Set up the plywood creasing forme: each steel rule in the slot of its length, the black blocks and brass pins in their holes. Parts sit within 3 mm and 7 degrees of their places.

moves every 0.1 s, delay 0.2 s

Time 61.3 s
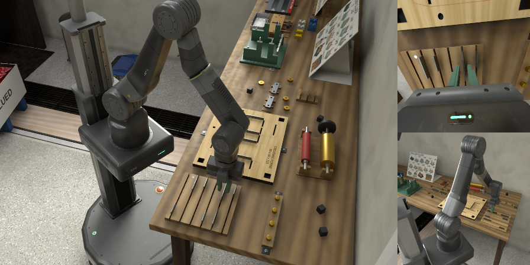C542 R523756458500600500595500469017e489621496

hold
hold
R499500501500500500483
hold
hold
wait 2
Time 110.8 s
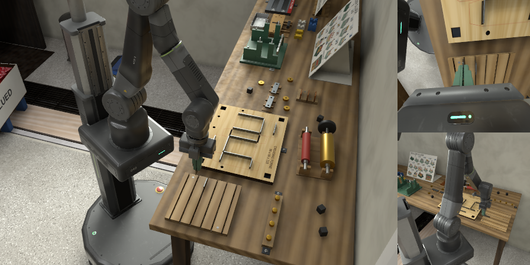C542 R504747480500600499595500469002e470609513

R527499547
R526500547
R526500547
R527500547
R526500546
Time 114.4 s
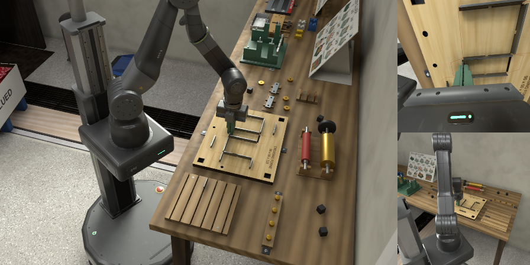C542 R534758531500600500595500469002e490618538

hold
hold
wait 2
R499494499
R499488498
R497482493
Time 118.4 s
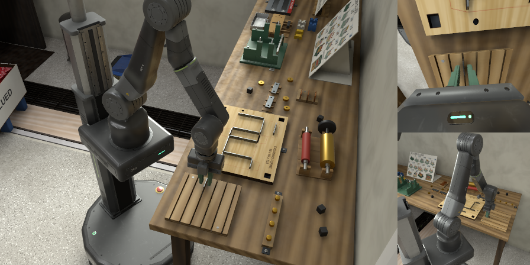C542 R508757466500600500595500469018e482616500

hold
R499499501500500500482
hold
hold
hold
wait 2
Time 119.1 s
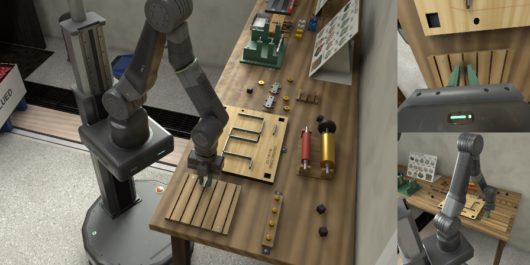C542 R508757466500600500595500469018e482616500

hold
hold
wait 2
R499494500
R499487500
R501480502
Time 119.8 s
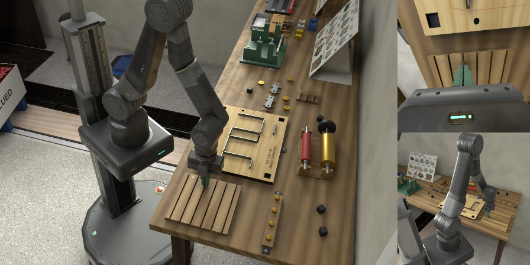C542 R508757466500600500595500469002e481616500

R504476505
R510481512
R517490519
R525496528
R531499534
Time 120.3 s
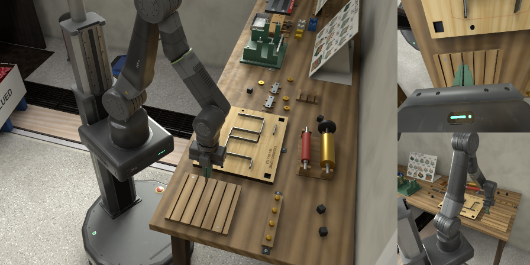C542 R511747470500600500595500469002e475612507

R533500538
R534500538
R534500538
R535499538
R535499539
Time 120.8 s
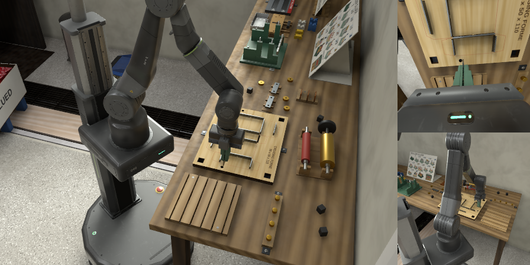C542 R529747489500600500595500469002e483614517

R535500538
R534500538
R533500537
R530502534
R526505529
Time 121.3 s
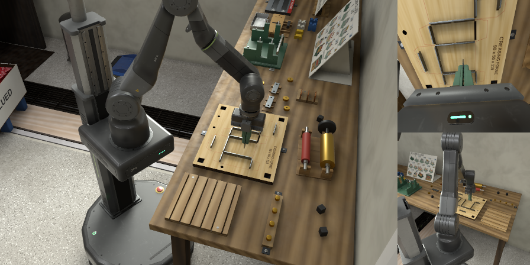C542 R549747511500600500595500469002e492618527

R517508520
R510509511
R504506505
hold
hold
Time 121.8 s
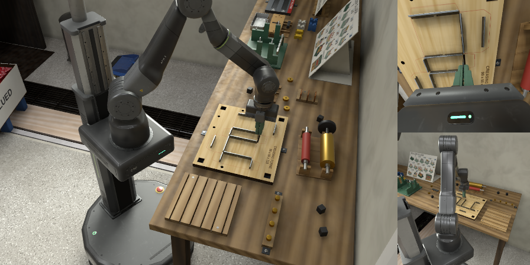C542 R560751523500600500595500469002e499623532

hold
hold
hold
R499499499
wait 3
R499503500
R499507500
R499508500
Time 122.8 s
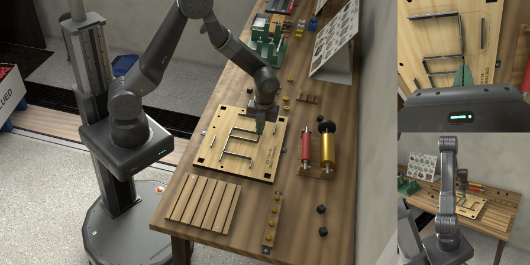C542 R560751523500600500595500469002e500623532

R499508500
R499508500
R499507500
R499506500
R499505499
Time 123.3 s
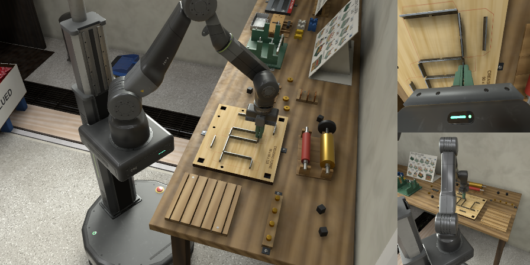C542 R560756523500600500595500469002e503625533

R499503499
hold
hold
R499501500500500500516
hold
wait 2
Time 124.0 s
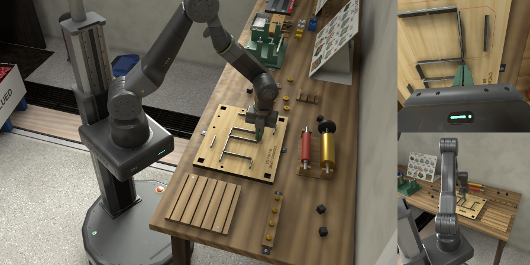C542 R560758523500600500595500469002e504626533

hold
hold
hold
hold
R499493500
R499485500500500500525
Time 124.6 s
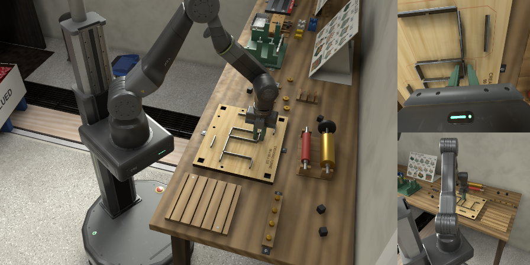C542 R560758523500600500595500469018e504626533

R502473501
R508463504
R518461509500502500500
R528465513500504500500
R538477518500506500500
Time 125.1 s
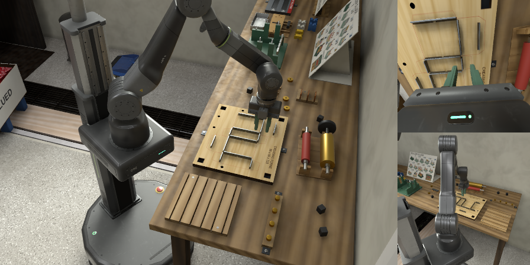C542 R564743525500600500595500468043e497621533

R545488521500507500500
R548495522500508500500
R548498522500509499500
R548500522500509499500
R548500522501509499500
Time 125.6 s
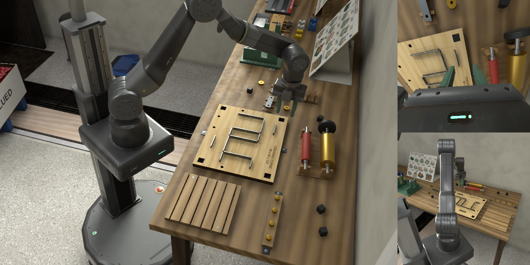C542 R589736536500600500589500455043e509631538

R548500523501509499500
R547501523500509500500
R545507521500507500500
R541515519500506499500
R531525514500504499500
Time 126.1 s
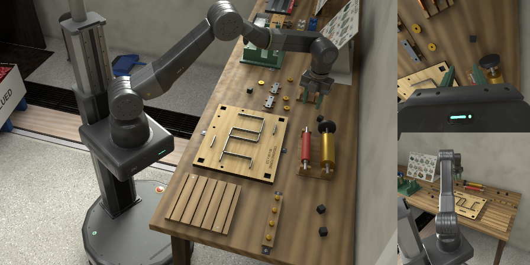C542 R616738548499600500581501441043e527654545

R520531510500502499500
R510526505
R502516501501501499500
R499506500
R499501500
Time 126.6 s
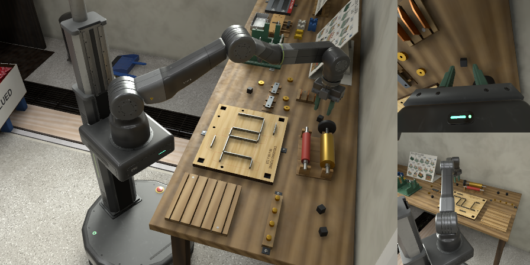C542 R626752553500600500578500437043e535672548

hold
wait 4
R498498500
hold
hold
hold
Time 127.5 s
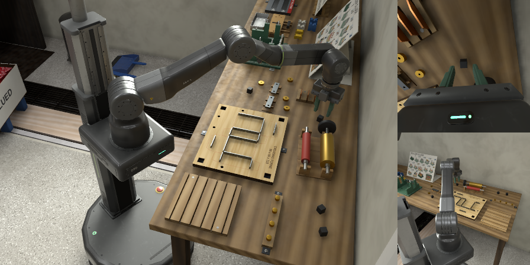C542 R626752553500600500578500437043e535672548

R499504500500501500500
R499509500500502500500
R499511500500502500500
R499511500500502499500
R499509500
R498506500
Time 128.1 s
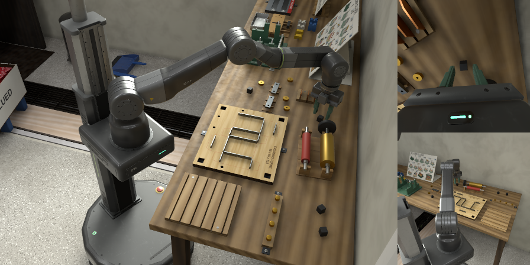C542 R626757553500600500576500435043e536674549

hold
hold
hold
R499499500500500500460
R499499500500500500460
R498499500500500500460
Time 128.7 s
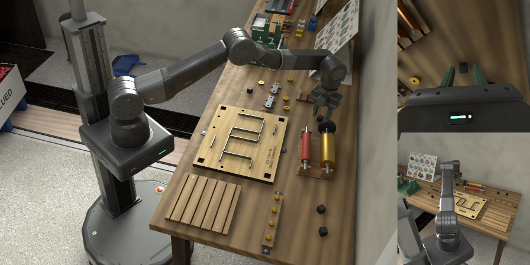C542 R626759553500600500576500435043e536674549

R498499500500500500463
hold
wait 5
R499493500
R498485500
R496473500
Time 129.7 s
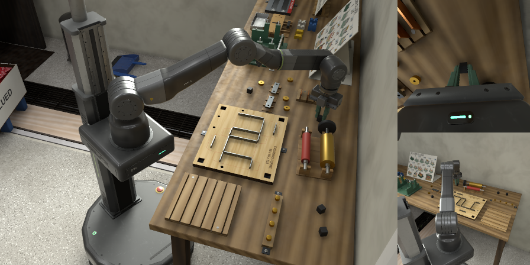C542 R626759553500600500576500435019e536674549

R492463500500498500500
R482458499500495500500
R472459498500492500500
R460469497500489500500
R453484497500487500500
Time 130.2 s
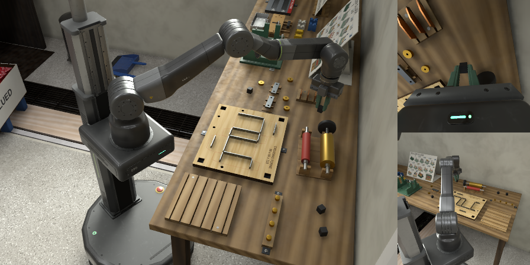C542 R621742553500600500579500439019e528657547

R451502497499486500500
R452517497499486501500
R457528497500488501500
R463531497500490500500
R473524498500493500500
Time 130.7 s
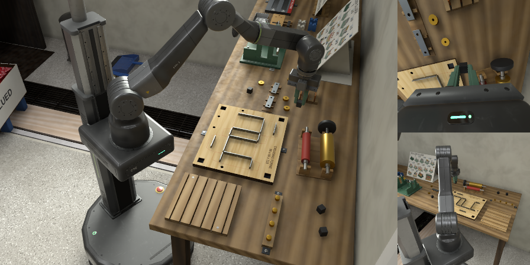C542 R596741551500600500592500460019e514637546

R483515499500495500500
R492507499
hold
hold
hold
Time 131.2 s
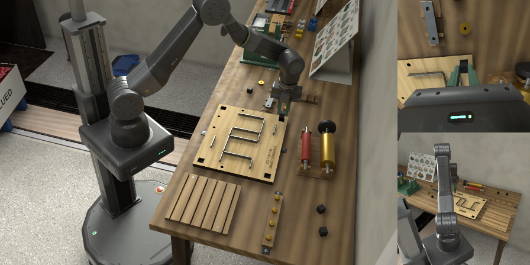C542 R586751551500600500595500470019e512636546

hold
R500500500
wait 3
R499503499
R499507499
R499509500
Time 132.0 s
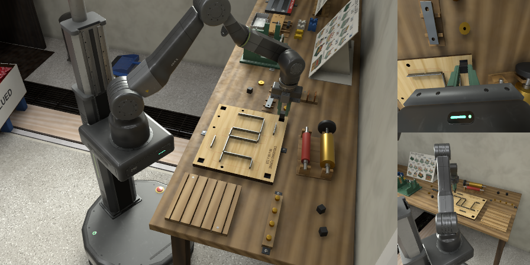C542 R586751551500600500595500470019e512636546

R499508500
R499507500
R499507500
R499506500
R499505500
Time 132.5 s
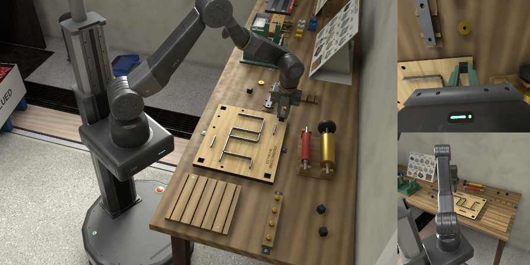C542 R586756550500600500595500470019e514639547

R499503499
hold
hold
R499501500500500500513
hold
hold
